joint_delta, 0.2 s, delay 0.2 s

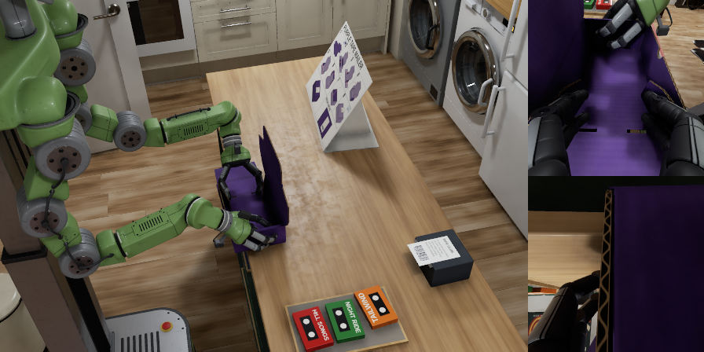R joints -13 -29 30 98 6 -57 -61, 528 -107 903, 76 4 -65, -6 100 0, 3, tips 19 -8 145, 18 11 142, -18 10 145, -18 -9 144. L joints 10 -15 56 49 89 -117 36, 485 90 907, 4 -77 -64, -100 -5 1, 77, tips 19 47 147, 18 -47 147, -18 -47 147, -18 47 147. Torso joints 782. Base. Camera 366 -1218 2112, 11 75 -66, 98 -19 -5

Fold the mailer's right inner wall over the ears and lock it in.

R499501500499500499503497t500526484i500470481m500460472r500536475 L483496499506492520501503t500501500i500498500m500500500r500500500 B500500500
